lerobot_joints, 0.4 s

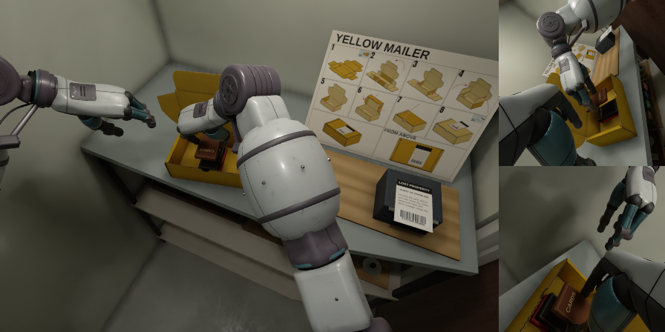R joints 49 15 -30 86 56 -78 -60, 758 -1 965, 31 1 -95, 4 100 3, 32, tips 20 20 153, 22 89 154, 9 56 78. L joints 39 27 -16 103 58 -76 -50, 724 158 1032, 38 -4 -92, -30 94 -16, 38, tips 21 -18 153, 21 -98 155, 8 -54 93. Torso joints 558. Base. Camera 337 -177 1463, 58 9 -81, 14 -99 -1
{"right_j1.pos": 49.1, "right_j2.pos": 15.0, "right_j3.pos": -30.5, "right_j4.pos": 85.8, "right_j5.pos": 55.8, "right_j6.pos": -77.8, "right_j7.pos": -60.2, "right_grip.pos": 27, "right_thumb_x.pos": 19.6, "right_thumb_y.pos": 19.5, "right_thumb_z.pos": 153.1, "right_index_x.pos": 22.1, "right_index_y.pos": 89.0, "right_index_z.pos": 154.4, "right_middle_x.pos": 8.9, "right_middle_y.pos": 55.8, "right_middle_z.pos": 78.5, "left_j1.pos": 39.3, "left_j2.pos": 26.7, "left_j3.pos": -16.0, "left_j4.pos": 102.7, "left_j5.pos": 58.5, "left_j6.pos": -76.5, "left_j7.pos": -50.1, "left_grip.pos": 32, "left_thumb_x.pos": 21.3, "left_thumb_y.pos": -18.0, "left_thumb_z.pos": 153.4, "left_index_x.pos": 21.5, "left_index_y.pos": -98.0, "left_index_z.pos": 155.1, "left_middle_x.pos": 8.4, "left_middle_y.pos": -54.4, "left_middle_z.pos": 93.1, "t1.pos": 558.1, "forward.pos": 0.0, "left.pos": 0.0, "turn_left.pos": 0.0}

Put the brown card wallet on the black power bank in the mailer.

{"right_j1.pos": 48.1, "right_j2.pos": 14.2, "right_j3.pos": -31.2, "right_j4.pos": 81.0, "right_j5.pos": 55.7, "right_j6.pos": -73.9, "right_j7.pos": -64.2, "right_grip.pos": 14, "right_thumb_x.pos": 20.6, "right_thumb_y.pos": 35.0, "right_thumb_z.pos": 151.0, "right_index_x.pos": 24.1, "right_index_y.pos": 75.4, "right_index_z.pos": 151.9, "right_middle_x.pos": 8.9, "right_middle_y.pos": 55.8, "right_middle_z.pos": 78.4, "left_j1.pos": 39.3, "left_j2.pos": 26.8, "left_j3.pos": -16.0, "left_j4.pos": 102.8, "left_j5.pos": 58.4, "left_j6.pos": -76.5, "left_j7.pos": -50.0, "left_grip.pos": 32, "left_thumb_x.pos": 21.4, "left_thumb_y.pos": -17.7, "left_thumb_z.pos": 153.4, "left_index_x.pos": 21.4, "left_index_y.pos": -98.2, "left_index_z.pos": 155.1, "left_middle_x.pos": 8.4, "left_middle_y.pos": -54.4, "left_middle_z.pos": 93.0, "t1.pos": 558.0, "forward.pos": -0.1, "left.pos": 0.0, "turn_left.pos": 0.0}
